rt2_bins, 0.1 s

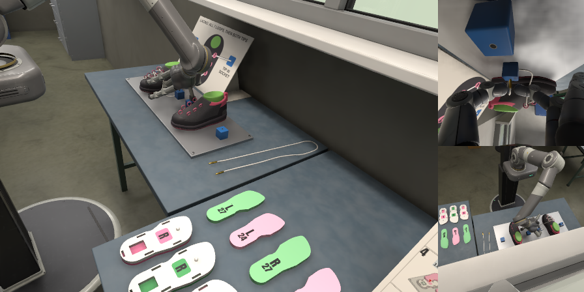R 636 -39 62, 24 69 -68, -95 30 -2, 12, tips 0 -19 158, 30 122 160, 0 16 160, -30 121 161. Base. Camera 50 -923 532, 56 59 -58, 76 -64 9

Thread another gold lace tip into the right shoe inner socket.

0 128 128 127 128 128 128 250 128 128 128 128 128 128 128 128 128 128 128 128 128 128 128
